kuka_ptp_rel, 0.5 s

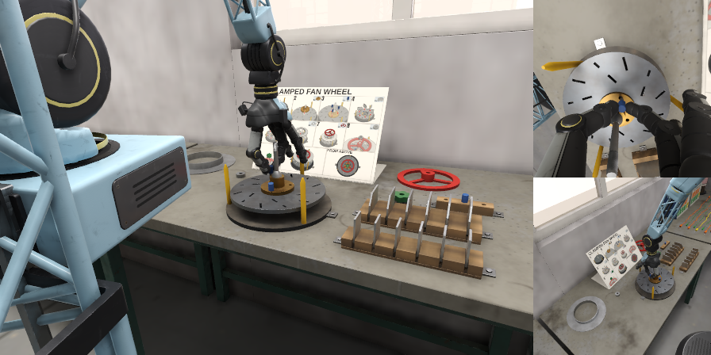R joints 6 34 -6 122 9 23 11, 594 -99 109, 1 0 -100, 87 -49 1, 8, tips 0 -17 175, 30 106 172, 0 15 177, -30 98 176. Torso joints 609. Base. Camera -235 -378 400, 88 31 -35, 31 -95 -6

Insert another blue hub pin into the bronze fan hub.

PTP_REL {A1 0.19, A2 0.40, A3 0.27, A4 0.34, A5 -0.04, A6 -0.74, A7 -0.45}
GRIP(0.0)
